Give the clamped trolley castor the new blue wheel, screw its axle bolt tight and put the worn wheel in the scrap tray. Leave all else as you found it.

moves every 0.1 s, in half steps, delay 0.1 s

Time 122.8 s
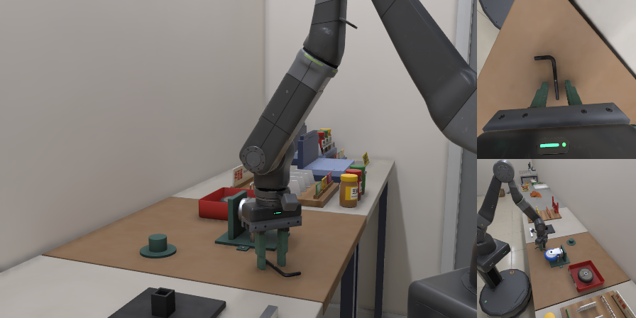C509 R520590482500600500408500461034e548448453

hold
hold
hold
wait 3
R502488501
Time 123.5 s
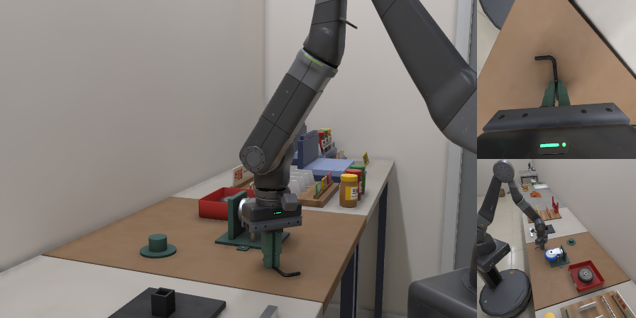C509 R520590482500600500408500461006e548448453

R502472501499500502500
R503452504498500508500
R500438509495500518500
R497424521489502533500
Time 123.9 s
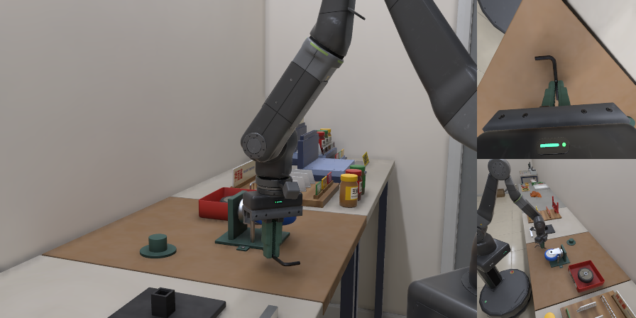C509 R520583483496600499408496461006e552444452

R497416535484504546500
R497418546480504553500
R496428553480504557500
R495434559478504563500
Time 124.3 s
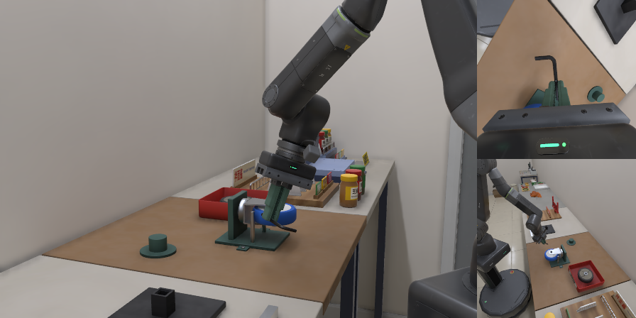C509 R519566491463592487415461466006e571435455

R495434566475504569500
R497438576475504573500
R499444584474506575500
R502454595474506575500
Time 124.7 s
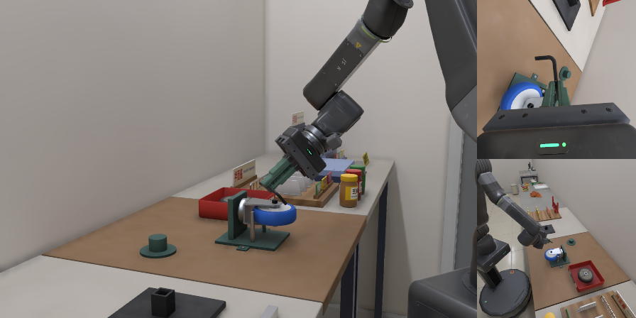C509 R518553506423559476445419479006e582437471

R506468600476504571500
R510492593479504562500
R512512578483504550500
R507528550489502533500
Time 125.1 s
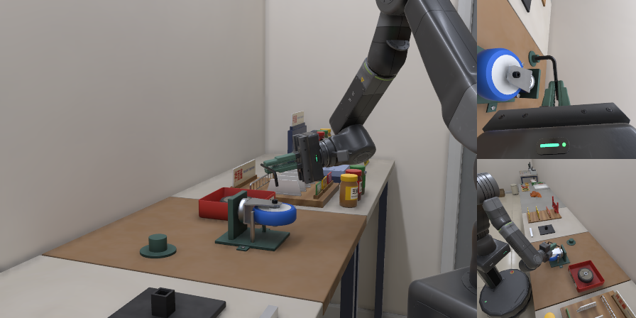C509 R519548527404512473488401496006e588454498

R502534524493500517500
R501528507
R500518500
R499510497
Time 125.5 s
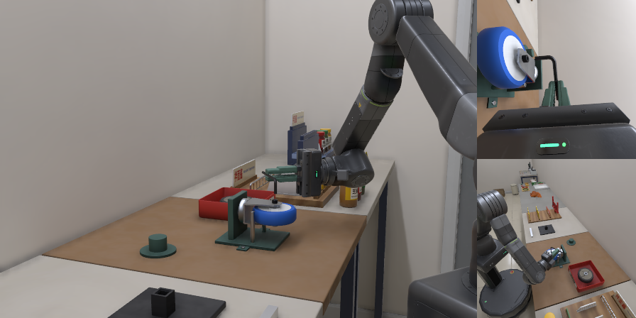C509 R520554533404500473500400500006e588468510

R499506497500500500500
R499504497
hold
hold
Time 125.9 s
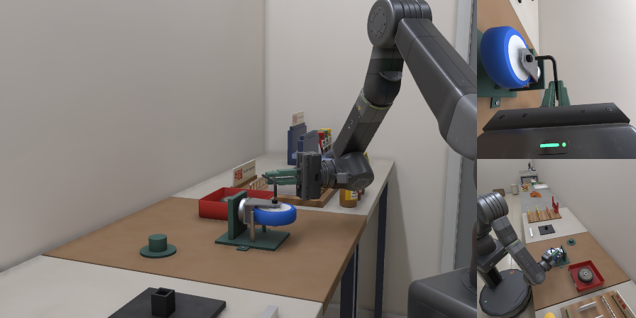C509 R520555533404500473500400500006e587469511

hold
hold
hold
hold
R499498497
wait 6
R501502498
R501504498
R501504498
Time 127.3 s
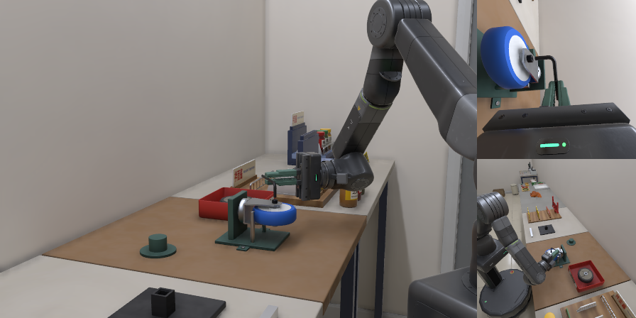C509 R520556533404500473500400500006e587469511

R499504497
R499504497
R499504497
R501504498
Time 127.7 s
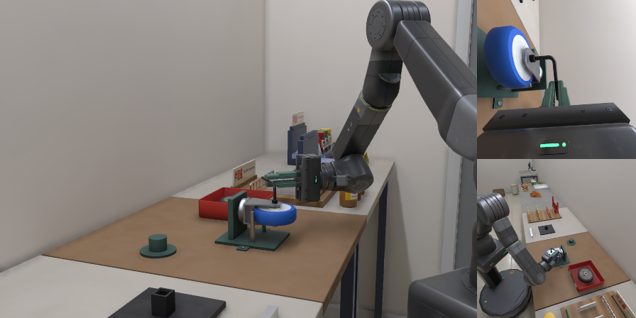C509 R520557533404500473500400500006e587470511

R501504498
R501504498
R501502498
hold
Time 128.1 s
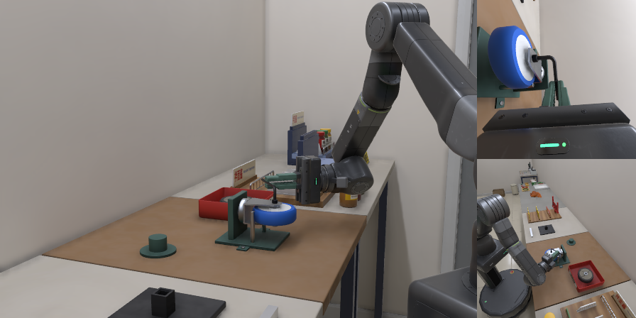C509 R520558533404500473500400500006e587471512

hold
hold
R501498498500500500510
R501498498500500500509
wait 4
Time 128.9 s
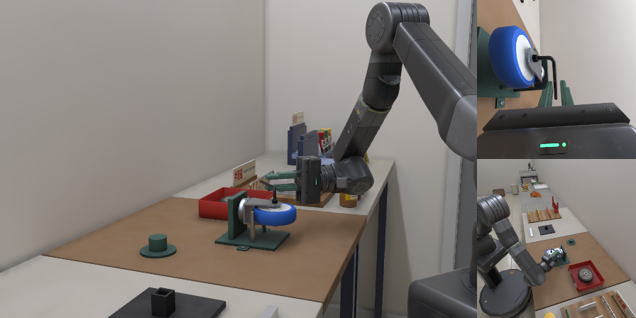C509 R520558533404500473500400500015e587471512

R496500503
R491500516
R487500523
R487498523
R491498516
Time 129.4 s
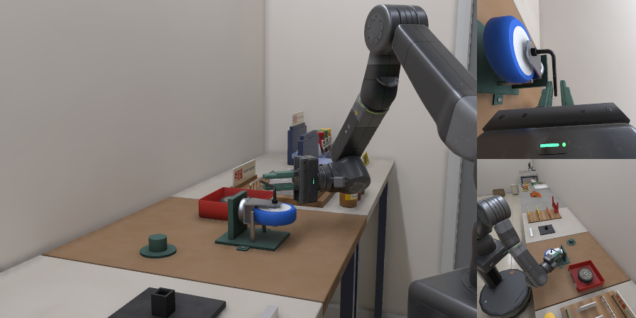C509 R518558537404500473500400500015e586473513

R496498507
R499500502
hold
hold
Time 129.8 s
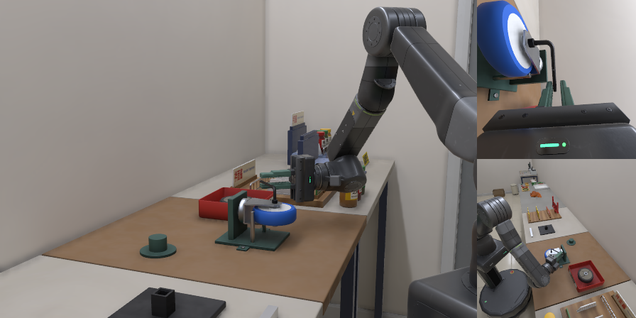C509 R517558538404500473500400500015e586473513

hold
R501498498500500500485
hold
hold
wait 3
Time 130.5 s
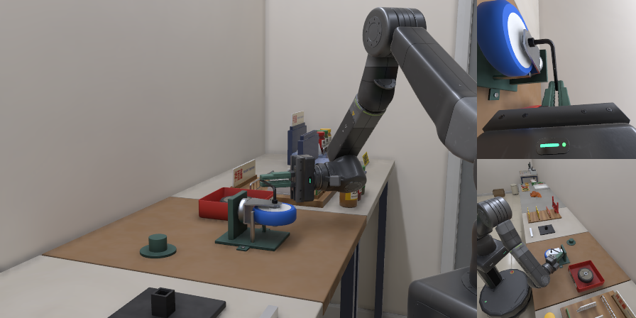C509 R517558539404500473500400500006e586473513

R503498499500504500500
R507498499500508500500
R511498501500514500500
R515500502500520500500
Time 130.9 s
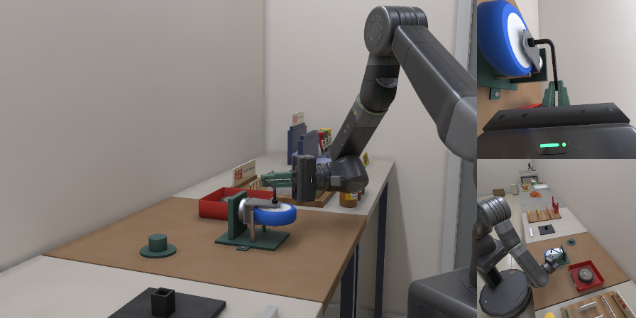C509 R518558539403500478500400500006e587472513

R520500502500526500500
R524500502500528500500
R525500500500530500500
R526500498501528498500
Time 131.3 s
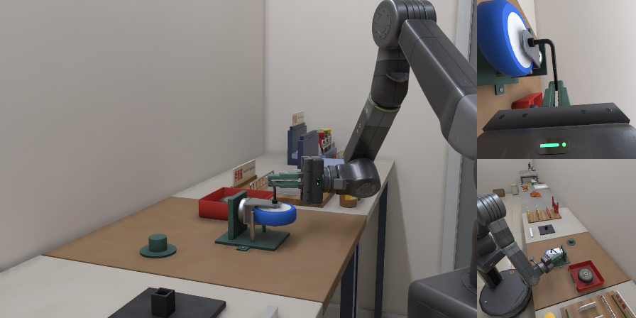C509 R522558540400499501501400500006e591468511

R523500497501526498500
R521500496500522500500
R518500496500516500500
R515500494498512499500
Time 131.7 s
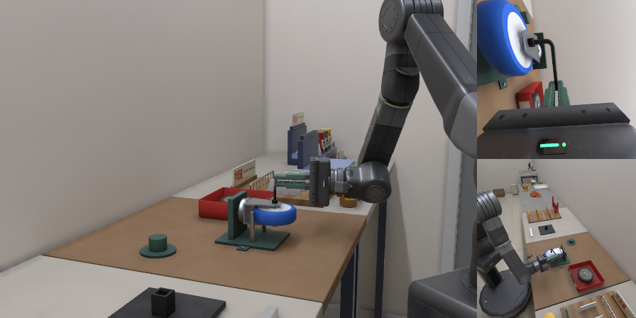C509 R526558540402499518501400500006e593466510

R512500495498508499500
R509500496
hold
hold
R509500496500502500500
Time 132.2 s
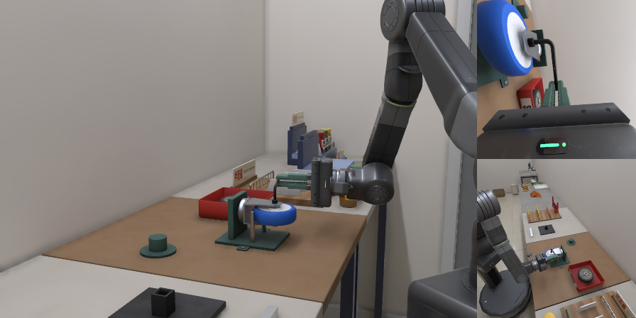C509 R527558540402500522500400500006e594465510

R512500495500506500500
R512500495500506500500
hold
hold
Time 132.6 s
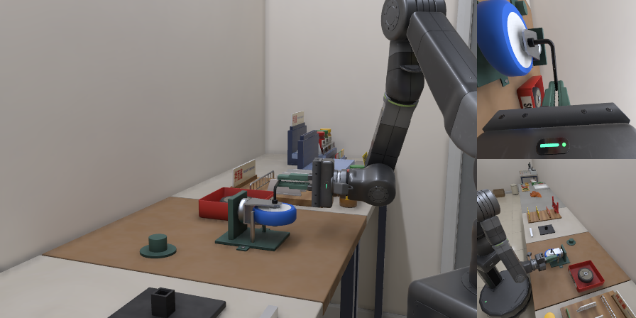C509 R527558540403499526501400500006e594465510

hold
R509500496500502500500
R512500495500506500500
hold
hold
